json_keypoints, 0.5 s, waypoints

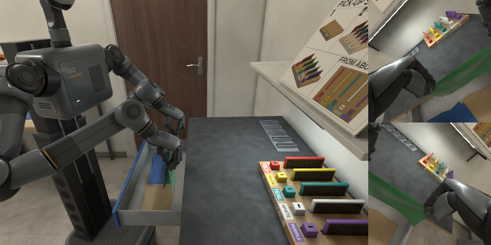R 511 -117 951, 0 1 -100, 96 28 0, 0, tips 16 34 123, 23 47 124, 6 47 124, -13 47 121. L 454 71 949, 0 0 -100, -96 -29 0, 0, tips 17 -36 123, 24 -50 125, 6 -47 124, -13 -47 121. Base. Camera 753 -621 1379, -31 84 -45, 94 33 -5
{"right": {"points": [511.1, -117.8, 1071.0, 501.6, -119.6, 951.0, 520.8, -114.1, 951.1], "thumb": [16.2, 34.0, 122.8], "index": [23.5, 46.9, 123.7], "middle": [5.6, 47.3, 124.5], "ring": [-12.6, 47.4, 121.3]}, "left": {"points": [453.8, 71.8, 1069.0, 444.0, 68.4, 949.0, 463.1, 74.1, 949.0], "thumb": [17.3, -35.9, 123.0], "index": [23.7, -50.2, 124.8], "middle": [5.6, -47.0, 124.1], "ring": [-12.6, -47.1, 121.2]}, "base": [0.0, 0.0, 0.000]}

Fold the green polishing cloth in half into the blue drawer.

{"right": {"points": [492.4, -102.4, 1030.8, 482.7, -104.3, 910.8, 501.9, -98.8, 910.8], "thumb": [21.3, 65.5, 108.8], "index": [22.4, 28.4, 114.2], "middle": [5.6, 37.1, 118.5], "ring": [-12.7, 47.3, 121.3]}, "left": {"points": [435.2, 87.8, 1029.7, 425.1, 84.6, 909.7, 444.2, 90.3, 909.6], "thumb": [21.3, -67.2, 108.6], "index": [21.7, -28.5, 114.6], "middle": [5.6, -37.8, 118.7], "ring": [-12.8, -47.0, 121.2]}}
